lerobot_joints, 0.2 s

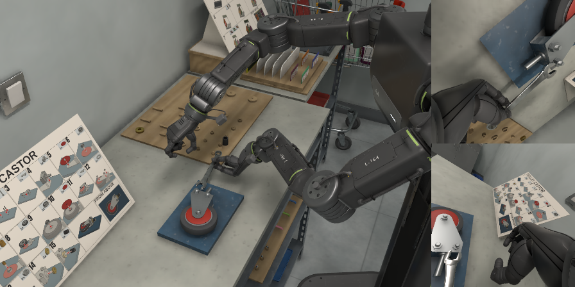R joints 76 31 -93 81 58 -46 37, 625 -86 140, 0 0 -100, 90 43 0, 16, tips 14 20 91, 14 59 92, 5 37 62, -8 34 55, -18 32 50. L joints 45 2 -88 78 -3 -59 -107, 529 -143 65, 92 -40 -4, 3 -3 100, 0, tips 13 -34 104, 21 -45 106, 3 -45 105, -9 -36 47, -18 -35 43. Torso joints 840. Base. Camera 580 904 938, -4 -79 -61, -100 5 0
{"right_j1.pos": 76.2, "right_j2.pos": 30.9, "right_j3.pos": -92.9, "right_j4.pos": 81.1, "right_j5.pos": 57.8, "right_j6.pos": -46.3, "right_j7.pos": 36.7, "right_grip.pos": 19, "right_thumb_x.pos": 14.3, "right_thumb_y.pos": 19.7, "right_thumb_z.pos": 91.0, "right_index_x.pos": 13.9, "right_index_y.pos": 59.0, "right_index_z.pos": 91.9, "right_middle_x.pos": 5.5, "right_middle_y.pos": 36.7, "right_middle_z.pos": 62.1, "right_ring_x.pos": -8.3, "right_ring_y.pos": 33.7, "right_ring_z.pos": 55.5, "right_little_x.pos": -18.0, "right_little_y.pos": 32.5, "right_little_z.pos": 50.0, "left_j1.pos": 45.0, "left_j2.pos": 1.6, "left_j3.pos": -88.1, "left_j4.pos": 78.1, "left_j5.pos": -3.3, "left_j6.pos": -58.9, "left_j7.pos": -107.4, "left_grip.pos": 0, "left_thumb_x.pos": 13.0, "left_thumb_y.pos": -33.8, "left_thumb_z.pos": 104.2, "left_index_x.pos": 21.0, "left_index_y.pos": -44.6, "left_index_z.pos": 106.2, "left_middle_x.pos": 3.4, "left_middle_y.pos": -45.1, "left_middle_z.pos": 105.2, "left_ring_x.pos": -8.8, "left_ring_y.pos": -35.9, "left_ring_z.pos": 47.1, "left_little_x.pos": -18.4, "left_little_y.pos": -35.3, "left_little_z.pos": 43.1, "t1.pos": 839.5, "forward.pos": 0.0, "left.pos": 0.0, "turn_left.pos": 0.0}

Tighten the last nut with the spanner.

{"right_j1.pos": 76.2, "right_j2.pos": 30.9, "right_j3.pos": -92.9, "right_j4.pos": 81.1, "right_j5.pos": 57.8, "right_j6.pos": -46.3, "right_j7.pos": 36.7, "right_grip.pos": 20, "right_thumb_x.pos": 14.8, "right_thumb_y.pos": 19.5, "right_thumb_z.pos": 91.3, "right_index_x.pos": 13.9, "right_index_y.pos": 59.5, "right_index_z.pos": 91.8, "right_middle_x.pos": 5.5, "right_middle_y.pos": 36.7, "right_middle_z.pos": 61.8, "right_ring_x.pos": -8.4, "right_ring_y.pos": 33.8, "right_ring_z.pos": 54.9, "right_little_x.pos": -17.8, "right_little_y.pos": 32.5, "right_little_z.pos": 50.1, "left_j1.pos": 45.0, "left_j2.pos": 1.7, "left_j3.pos": -88.1, "left_j4.pos": 78.1, "left_j5.pos": -3.2, "left_j6.pos": -59.0, "left_j7.pos": -107.4, "left_grip.pos": 0, "left_thumb_x.pos": 15.8, "left_thumb_y.pos": -59.5, "left_thumb_z.pos": 91.3, "left_index_x.pos": 15.0, "left_index_y.pos": -26.6, "left_index_z.pos": 97.2, "left_middle_x.pos": 4.1, "left_middle_y.pos": -34.6, "left_middle_z.pos": 99.7, "left_ring_x.pos": -9.0, "left_ring_y.pos": -36.1, "left_ring_z.pos": 47.0, "left_little_x.pos": -18.1, "left_little_y.pos": -35.3, "left_little_z.pos": 43.1, "t1.pos": 839.5, "forward.pos": -0.1, "left.pos": 0.0, "turn_left.pos": 0.0}
